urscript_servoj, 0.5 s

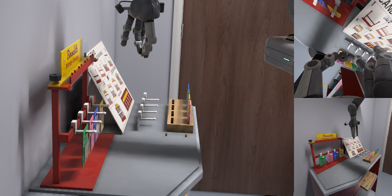R joints 42 24 26 110 -38 55 58, 528 -212 318, 0 -13 -99, 25 -96 12, 24, tips 0 -25 175, 30 98 175, 0 23 178, -30 95 176. Torso joints 922. Base. Camera 775 1270 564, -17 -95 -27, -99 17 4
servoj([0.7396, 0.4252, 0.4509, 1.9246, -0.6681, 0.9685, 1.0164])
rq_move(215)
set_thumb([0.000, -0.025, 0.175])
set_index([0.030, 0.098, 0.175])
set_middle([0.000, 0.023, 0.178])
set_ring([-0.030, 0.095, 0.176])
set_torso([0.922])
set_base([0.000, 0.000, 0.0000])

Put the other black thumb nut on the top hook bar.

servoj([0.5991, 0.3749, 0.3311, 1.9348, -0.5977, 0.9039, 1.8041])
rq_move(240)
set_thumb([0.000, -0.016, 0.173])
set_index([0.030, 0.098, 0.176])
set_middle([0.000, 0.008, 0.173])
set_torso([0.923])
